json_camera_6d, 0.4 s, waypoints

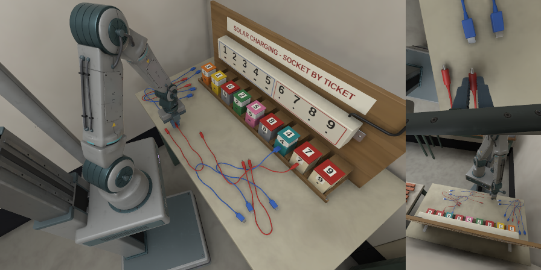R -128 -51 995, 6 53 84, 83 -49 25, 12. Base. Camera 784, -10 -59 -80
{"arm": {"position": [-0.128, -0.051, 0.995], "rotation": [-0.553, -0.687, 0.471, 0.831, -0.495, 0.255], "gripper": 0.012}, "base": [0.000, 0.000, 0.000]}

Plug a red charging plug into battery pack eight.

{"arm": {"position": [-0.037, -0.036, 0.958], "rotation": [-0.166, -0.834, 0.526, 0.982, -0.188, 0.011], "gripper": 0.000}, "base": [0.000, 0.000, 0.000]}
